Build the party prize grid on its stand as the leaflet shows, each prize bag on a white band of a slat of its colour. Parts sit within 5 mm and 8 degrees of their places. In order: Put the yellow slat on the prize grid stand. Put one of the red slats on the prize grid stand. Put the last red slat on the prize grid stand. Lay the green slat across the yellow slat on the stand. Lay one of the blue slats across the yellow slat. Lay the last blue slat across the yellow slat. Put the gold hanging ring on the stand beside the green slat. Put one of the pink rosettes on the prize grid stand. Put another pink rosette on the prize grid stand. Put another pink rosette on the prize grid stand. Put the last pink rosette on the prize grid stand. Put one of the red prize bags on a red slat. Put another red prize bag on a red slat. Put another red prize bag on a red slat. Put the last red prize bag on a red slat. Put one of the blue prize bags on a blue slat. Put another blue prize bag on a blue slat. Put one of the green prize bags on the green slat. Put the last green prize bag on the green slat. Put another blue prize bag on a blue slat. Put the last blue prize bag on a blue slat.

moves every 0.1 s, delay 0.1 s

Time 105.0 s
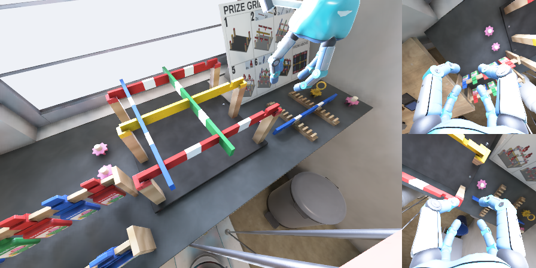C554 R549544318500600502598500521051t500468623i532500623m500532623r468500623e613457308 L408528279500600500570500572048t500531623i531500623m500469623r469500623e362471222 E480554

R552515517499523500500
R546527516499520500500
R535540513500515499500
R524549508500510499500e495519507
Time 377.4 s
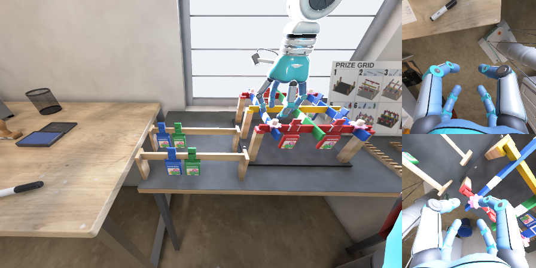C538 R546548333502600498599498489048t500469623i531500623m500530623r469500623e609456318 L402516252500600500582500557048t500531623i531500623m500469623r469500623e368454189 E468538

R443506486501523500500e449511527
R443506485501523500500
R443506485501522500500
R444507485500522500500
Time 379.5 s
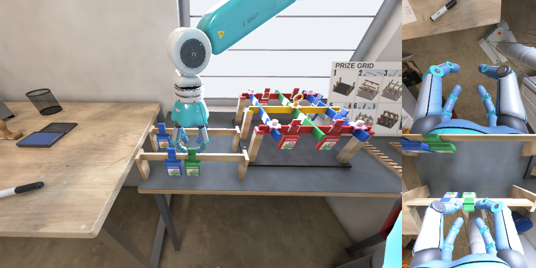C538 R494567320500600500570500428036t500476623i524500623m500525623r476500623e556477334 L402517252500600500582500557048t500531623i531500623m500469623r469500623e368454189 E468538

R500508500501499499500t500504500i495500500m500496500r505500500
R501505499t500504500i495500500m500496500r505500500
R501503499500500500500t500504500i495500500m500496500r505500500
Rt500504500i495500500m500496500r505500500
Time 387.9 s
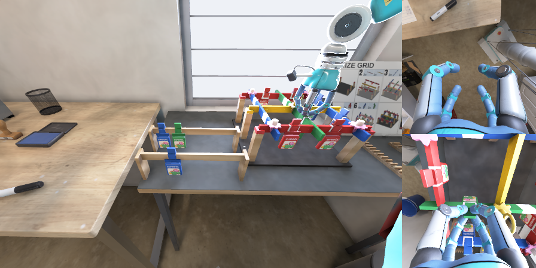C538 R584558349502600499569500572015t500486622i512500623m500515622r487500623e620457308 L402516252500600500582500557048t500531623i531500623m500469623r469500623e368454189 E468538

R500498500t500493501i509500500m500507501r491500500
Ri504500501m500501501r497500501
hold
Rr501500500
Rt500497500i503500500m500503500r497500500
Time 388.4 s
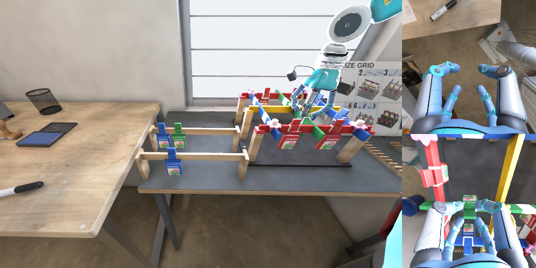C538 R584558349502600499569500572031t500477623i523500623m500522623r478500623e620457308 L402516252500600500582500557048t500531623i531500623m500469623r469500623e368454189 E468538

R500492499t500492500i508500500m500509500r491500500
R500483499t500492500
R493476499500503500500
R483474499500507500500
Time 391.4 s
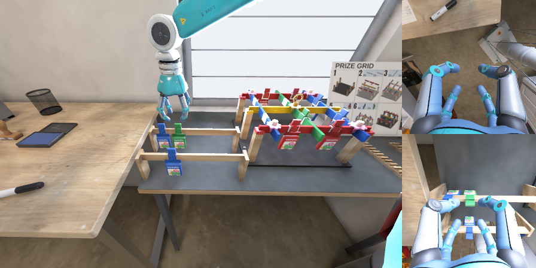C538 R480561351500600500570500429048t500469623i531500624m500531623r469500624e544478332 L402517252500600500582500557048t500531623i531500623m500469623r469500623e368454189 E468538

R503507500t500504500
R502509500500500501500t500504500i494500499m500495500r506500499
R502511499t500504500i494500499m500495500r506500499
R501511499t500504500i494500500m500495500r506500500
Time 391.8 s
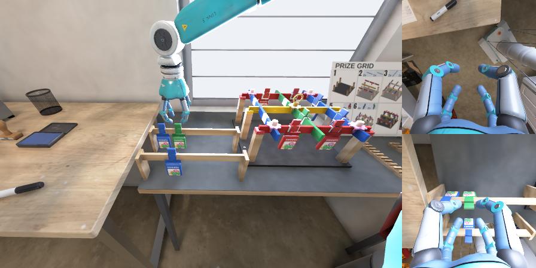C538 R481565351500600500570500429040t500473623i525500623m500526623r474500623e544480331 L402517252500600500582500557048t500531623i531500623m500469623r469500623e368454189 E468538

R501510500t500504500m500495500
R501508500t500504500i495500500m500495500r505500500
R500505499t500504500i495500500m500495500r505500500
R500503499500500500500t500504500i495500500m500495500r505500500
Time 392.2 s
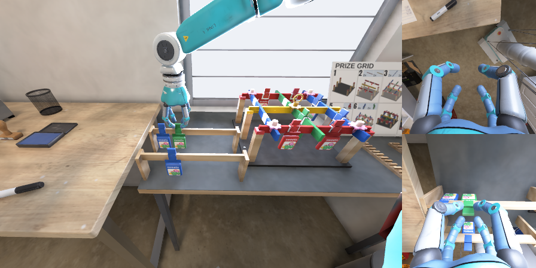C538 R481570351499600500570500429029t500478623i519500623m500521623r480500623e544483331 L402517252500600500582500557048t500531623i531500623m500469623r469500623e368454189 E468538

Rt500504500i495500500m500495500r505500500
Rt500504500i494500500m500495500r506500500
Rt500504500i494500500m500495500r506500500
Rt500505500i494500500m500494500r506500500
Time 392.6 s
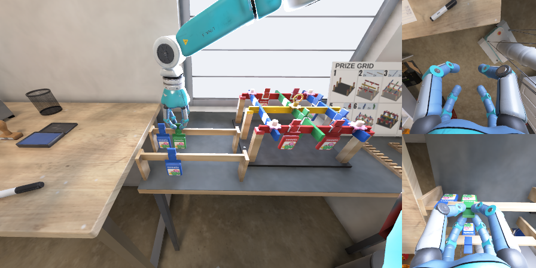C538 R481571351500600500570500429019t500483623i513500624m500515623r486500624e543484331 L402517252500600500582500557048t500531623i531500623m500469623r469500623e368454189 E468538

Rt500505500i499500499m500494499r506500499
Rt500505500i499500499m500499499r501500499
Rt500503498i492500496m500493496r507500496
Rt500508495i482500491m500485492r516500491
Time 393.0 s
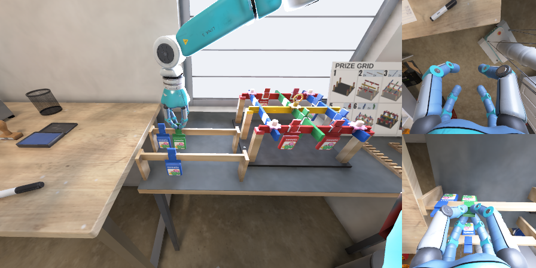C538 R481571351499600500570500429011t500488624i512500624m500512624r489500624e543484331 L402517252500600500582500557048t500531623i531500623m500469623r469500623e368454189 E468538

Rt500513491i475500485m500478486r523500485
Rt500514491i475500484m500477485r524500484
Rm500478486
R500493500r523500485
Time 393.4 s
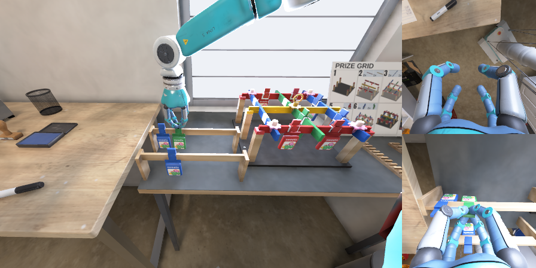C538 R481571351500600500570500429007t500490622i509500623m500510623r491500623e543484331 L402517252500600500582500557048t500531623i531500623m500469623r469500623e368454189 E468538

R500487499
R501483499
R501481499
R500476496
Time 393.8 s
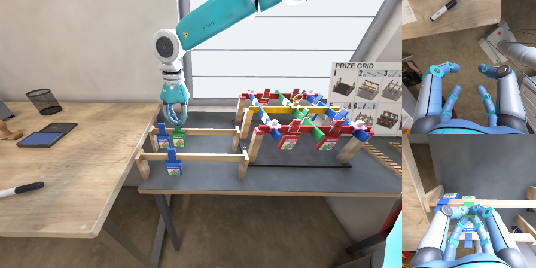C538 R481567351499600500570500429007t500490622i509500623m500510623r491500623e544481331 L402517252500600500582500557048t500531623i531500623m500469623r469500623e368454189 E468538

R501469493500499500500
R508460494500497500500
R518456498500493500500
R535464506500486500500
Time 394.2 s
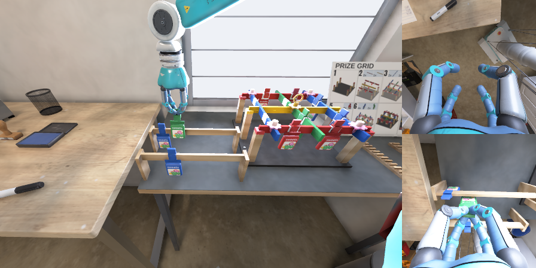C538 R482554349499600500572501430007t500490622i509500623m500510623r491500623e549473333 L402517252500600500582500557048t500531623i531500623m500469623r469500623e368454189 E468538

R550476513499479500500
R556481516499476500500
R557482516500476500500
R557482516500476500500
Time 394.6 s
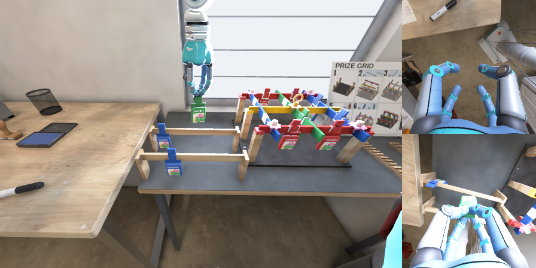C538 R501542354500600499588500452007t500490622i509500623m500510623r491500623e568465334 L402517252500600500582500557048t500531623i531500623m500469623r469500623e368454189 E468538

R557482516500476500500e546486489
R557482516500476500500e541486487
R556481516500476500500
R556481516500476500500
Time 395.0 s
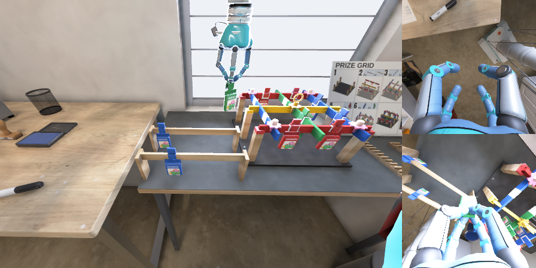C538 R526534361500600499599500486007t500490622i509500623m500510623r491500623e588458329 L402517252500600500582500557048t500531623i531500623m500469623r469500623e368454189 E468538

R556482517500476500500
R556482517500476500500
R556481516500476500500
R557483517500475500500
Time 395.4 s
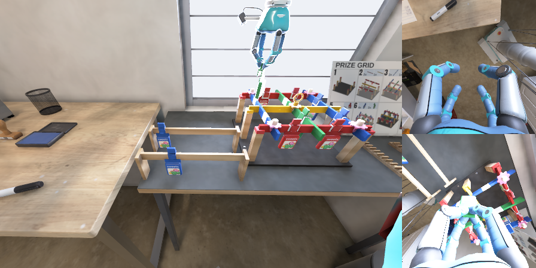C538 R551527368501600499598500521007t500490622i509500623m500510623r491500623e603455321 L402516252500600500582500557048t500531623i531500623m500469623r469500623e368454189 E468538

R557486517500475500500
R556497517500476500500
R553510516500477500500
R542530513500482500500e503507499
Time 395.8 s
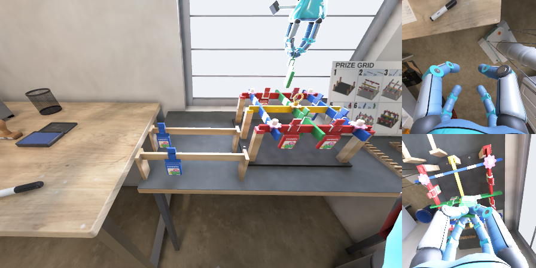C538 R576522375501600498584500554007t500490622i509500623m500510623r491500623e612454315 L402516252500600500582500557048t500531623i531500623m500469623r469500623e368454189 E468538

R528545509500488500500
R514548504501493499500
R506544501501497499500
R502532500
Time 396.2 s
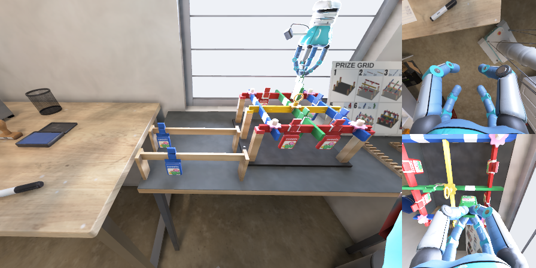C538 R589539379502600498571500570007t500490622i509500623m500510623r491500623e612459316 L402516252500600500582500557048t500531623i531500623m500469623r469500623e368454189 E468538

R501520499
R500510499
hold
R500500499
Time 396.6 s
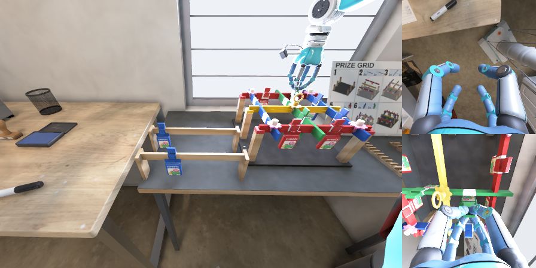C538 R590550379502600498571499571007t500490622i509500623m500510623r491500623e610464318 L402516252500600500582500557048t500531623i531500623m500469623r469500623e368454189 E468538

hold
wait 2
R499499500
R497499500
R495500499
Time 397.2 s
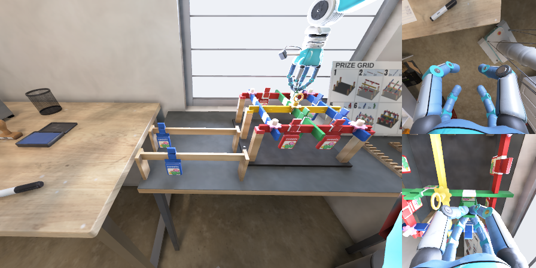C538 R589550379502600498571499570007t500490622i509500623m500510623r491500623e610464318 L402516252500600500582500557048t500531623i531500623m500469623r469500623e368454189 E468538

R494501499501499500500
R495501499
R495501499t500512493i476501484m501479487
R495501499
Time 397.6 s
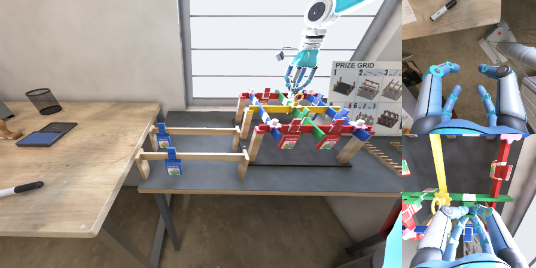C538 R587551379503600499570499571007t500490622i509500623m500510623r491500623e610464319 L402516252500600500582500557048t500531623i531500623m500469623r469500623e368454189 E468538

R495501500501500499500
R495501500i476501483m501479486r522501485
R496502499
R498503499i476501483m501479486r522501485
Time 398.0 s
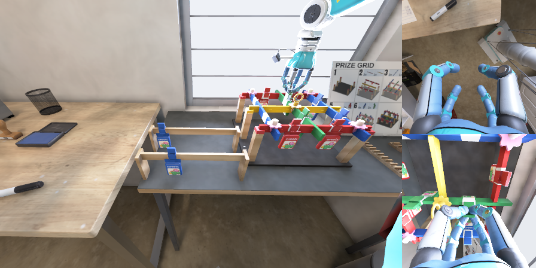C538 R584552379503600500570497571007t500490622i509500623m500510623r491500623e609465320 L402516252500600500582500557048t500531623i531500623m500469623r469500623e368454189 E468538

R500504499i476501483m501479486r522501485
R501504499i476501483m501479486r522501485
R501505499i476501483m501479486r522501485
R501505500i476501484m501479487r522501486
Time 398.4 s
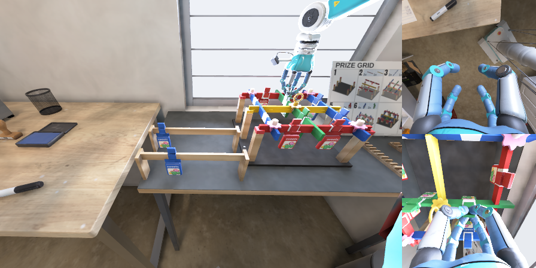C538 R584554379504600500570497571007t500490622i509500623m500510623r491500623e608466320 L402516252500600500582500557048t500531623i531500623m500469623r469500623e368454189 E468538

R501504500i476501484m501479487r522501486
R501504500i476501483m501479486r522501485
R501504499i476501483m501479486r523501485
R501504499i476501483m501479486r522501485
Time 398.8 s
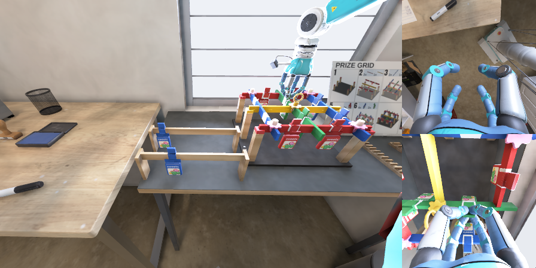C538 R584557379503600500570497571007t500490622i509500623m500510623r491500623e608467321 L402516252500600500582500557048t500531623i531500623m500469623r469500623e368454189 E468538

Ri476501483m501479486r522501485
Ri476501484m501479487r522501486
R500499500i476501484m501479487r522501486
Ri476501484m502479487r522501486
Ri476501483m502479486r522501485
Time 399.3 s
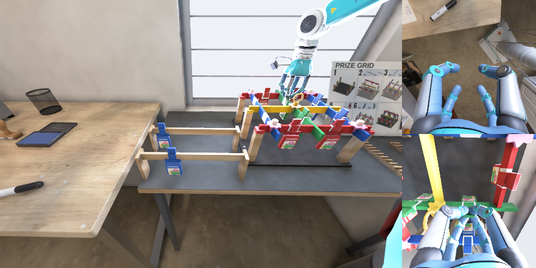C538 R585557379503600500570497571007t500490622i509500623m500510623r491500623e607467321 L402516252500600500582500557048t500531623i531500623m500469623r469500623e368454189 E468538

Ri476501483m502479486r522501485
R501499499i476501483m502479486r522501485
Ri476501483m502479486r522501485
Rt500506497i487501493m501489494r512501494
R500500499t500501500i499500500m500499500r501500500
Rt500499500i501500500m500501500r499500500
R500500499t500497500i502500500m500502500r498500500
Rt500496499i503500499m500503499r497500499
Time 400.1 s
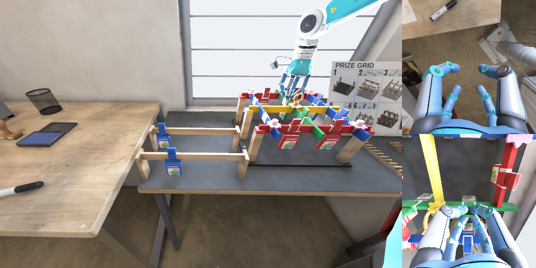C538 R584557379503600500570497571011t500488623i511500624m500512623r489500624e608467321 L402516252500600500582500557048t500531623i531500623m500469623r469500623e368454189 E468538

Rt500491500i510500499m500509499r490500499
Rt500489500i513500499m500511499r487500499
Rt500494501i509500500m500509500r491500500
Rt500499501i504500501m500504501r496500501
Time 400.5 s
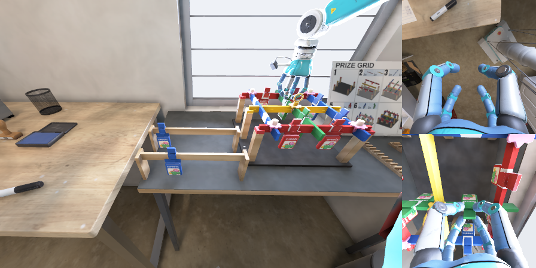C538 R584558379503600500570497571029t500478622i520500623m500520622r480500622e607467321 L402516252500600500582500557048t500531623i531500623m500469623r469500623e368454189 E468538

hold
Ri499500500
hold
R501494499t500491500i508500500m500508500r492500500
R501486499i509500500r491500500
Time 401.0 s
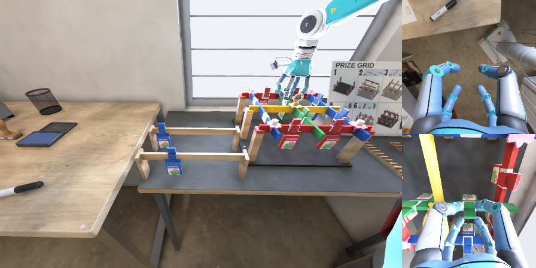C538 R584558379503600500570497571031t500478623i522500623m500522623r478500623e607467321 L402516252500600500582500557048t500531623i531500623m500469623r469500623e368454189 E468538

R500475499m500507500
R500464500t500497500
R491464497500503500500
R475474493500510500500
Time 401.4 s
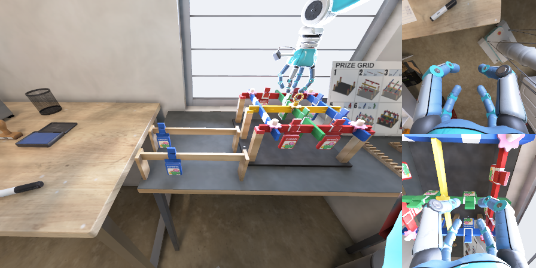C538 R584548379503600500570497571047t500470623i530500623m500530623r469500624e610463319 L402516252500600500582500557048t500531623i531500623m500469623r469500623e368454189 E468538

R460488489500516500500
R450500487500520500500
R446507486500521500500
R444509485500522501500e476505515
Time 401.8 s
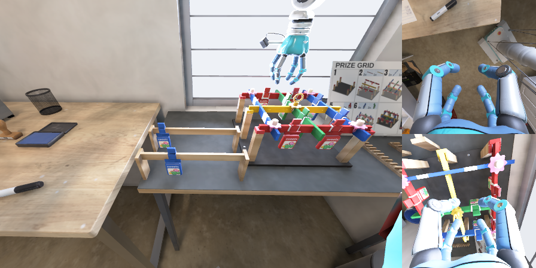C538 R569542375503600500584497555048t500469623i531500623m500531623r469500624e607461320 L402516252500600500582500557048t500531623i531500623m500469623r469500623e368454189 E468538

R445509485500522501500e473504515
R446508485501522500500
R446508485500522500500
R446509486500522501500
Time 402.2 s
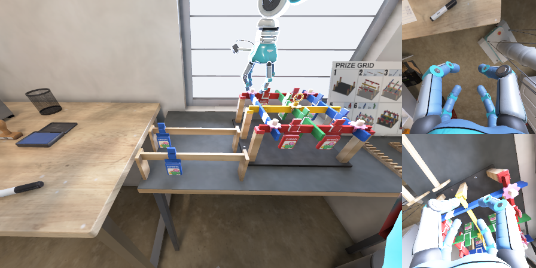C538 R544546370503600501597497525048t500469623i531500623m500531623r469500624e595463327 L402516252500600500582500557048t500531623i531500623m500469623r469500623e368454189 E468538

R446509486500522501500
R445508486500522500500
R445508486500522500500
R445509485500522500500
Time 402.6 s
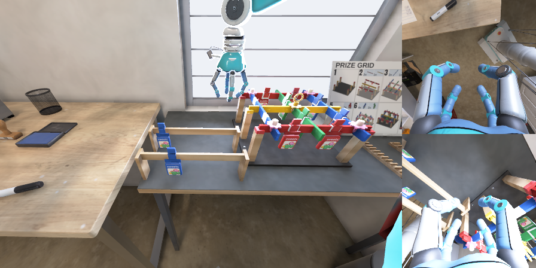C538 R520551364502600500600498493048t500469623i531500623m500531623r469500624e579468333 L402516252500600500582500557048t500531623i531500623m500469623r469500623e368454189 E468538

R445509485500522500500
R446508486501522501500
R446508486501522501500e450510496
R446508486500522500500
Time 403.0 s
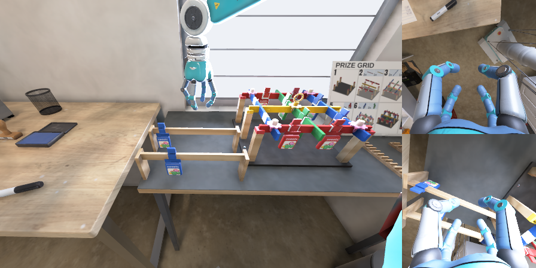C538 R496555358501600500592499461048t500469623i531500623m500531623r469500624e559474334 L402516252500600500582500557048t500531623i531500623m500469623r469500623e368454189 E468538

R450508487500520500500
R457507488500517501500
R467505491500513501500
R478502494500509500500
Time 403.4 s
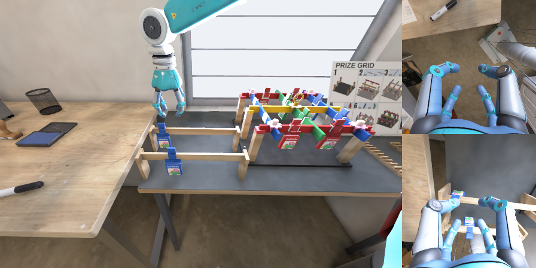C538 R474559353501600500576499435048t500469623i531500623m500531623r469500624e538479330 L402517252500600500582500557048t500531623i531500623m500469623r469500623e368454189 E468538

R487501496500505500500
R494500498501502500500
R498499499
hold
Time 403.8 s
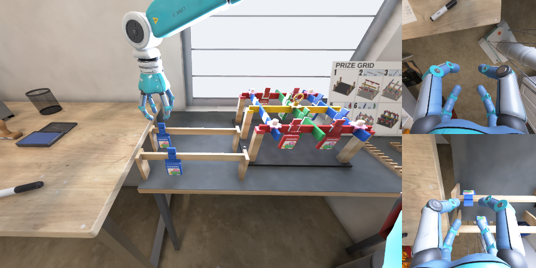C538 R467560351501600500570499429048t500469623i531500623m500531623r469500624e531481326 L402516252500600500582500557048t500531623i531500623m500469623r469500623e368454189 E468538

R501498499500500501500
hold
hold
hold
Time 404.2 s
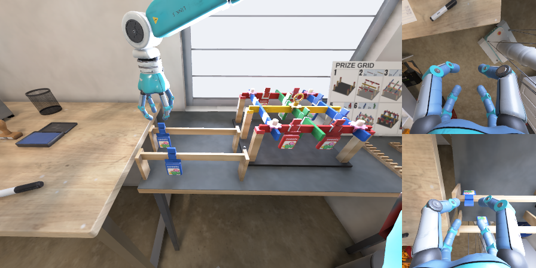C538 R467560351500600500570500428048t500469623i531500623m500531623r469500624e531481327 L402516252500600500582500557048t500531623i531500623m500469623r469500623e368454189 E468538

hold
hold
R501502500t500505500i494500500m500495500r506500500
R501505500
R500508499t500505500i494500500m500495500r506500500
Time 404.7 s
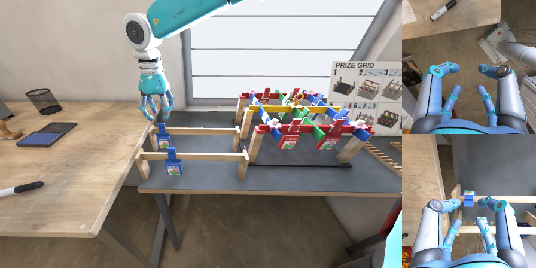C538 R467561351500600500570500429044t500472623i529500623m500529623r471500624e531481327 L402516252500600500582500557048t500531623i531500623m500469623r469500623e368454189 E468538

R500509500t500505500i494500500m500495500r506500500
R501510500t500505500i494500500m500495500r506500500
R501511499t500505500i494500500m500495500r506500500
R500510499t500505500i494500500m500495500r506500500
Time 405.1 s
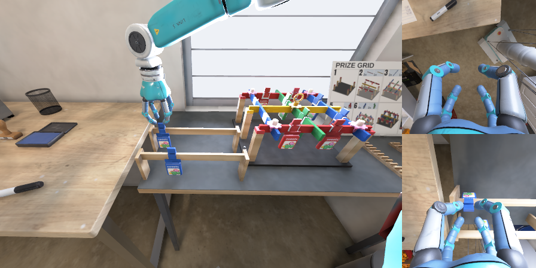C538 R467566351500600500570500429032t500478623i522500624m500523623r478500624e530484326 L402516252500600500582500557048t500531623i531500623m500469623r469500623e368454189 E468538

R500508499t500505500i494500500m500495500r506500500
R501506500t500505500i494500500m500494500r506500500
R501504499t500505500i494500500m500494500r507500500
R500501499t500505500i494500500m500494500r507500500
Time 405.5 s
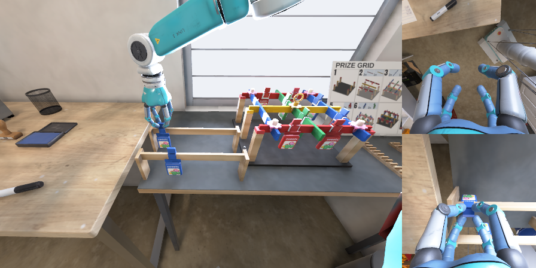C538 R467570351500600500570500429020t500484623i515500624m500517624r485500624e529487324 L402516252500600500582500557048t500531623i531500623m500469623r469500623e368454189 E468538

Rt500505499i494500499m500494499r507500499
Rt500505500i493500499m500494500
Rt500501500i497500499m500498500r503500499
Rt500506497i489500494m500490495r512500494
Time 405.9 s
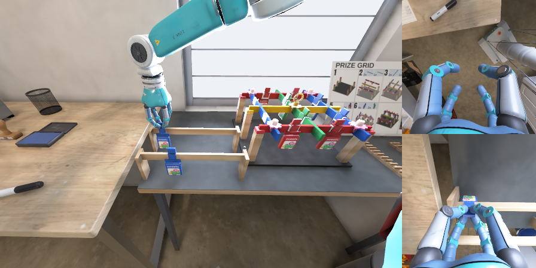C538 R467570351500600500570500429011t500488624i511500624m500513624r489500625e528488324 L402516252500600500582500557048t500531623i531500623m500469623r469500623e368454189 E468538

Rt500512492i481500488m500482488r520500487
Rt500516490i477500484m500477485r525500483
Rt500514491m500479486
hold
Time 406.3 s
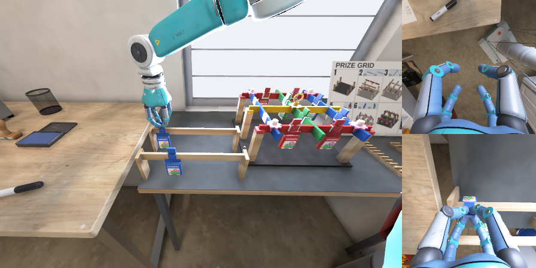C538 R467570351500600500570500429007t500490622i509500623m500510623r491500623e528488324 L402516252500600500582500557048t500531623i531500623m500469623r469500623e368454189 E468538

hold
R501493500
R501487500
R500483499
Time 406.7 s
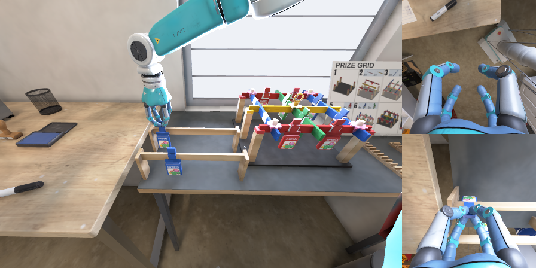C538 R467569351500600500570500429007t500490622i509500623m500510623r491500623e529487324 L402516252500600500582500557048t500531623i531500623m500469623r469500623e368454189 E468538

R500482499
R501477496
R501470493
R502458493499501500500
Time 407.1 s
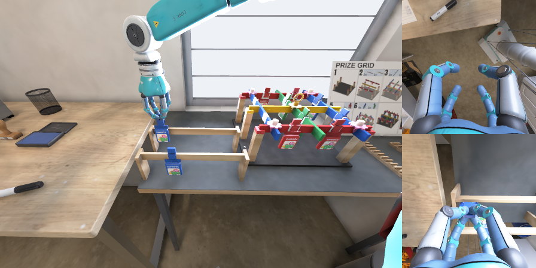C538 R467560350500600500570500429007t500490622i509500623m500510623r491500623e531482326 L402516252500600500582500557048t500531623i531500623m500469623r469500623e368454189 E468538

R505451495499503500500
R521457503500511499500
R539468512500520499500
R551480519500526500500
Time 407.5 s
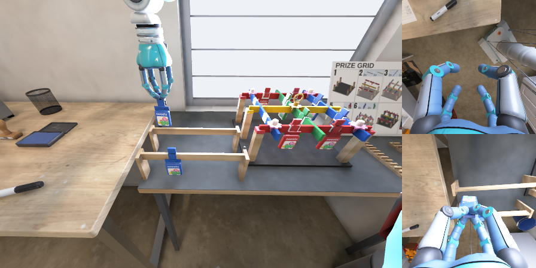C538 R473542351500600500561500421007t500490622i509500623m500510623r491500623e538470330 L402517252500600500582500557048t500531623i531500623m500469623r469500623e368454189 E468538

R555488521500529500500
R556491520500530500500
R555491520500530500500
R556492521500530500500
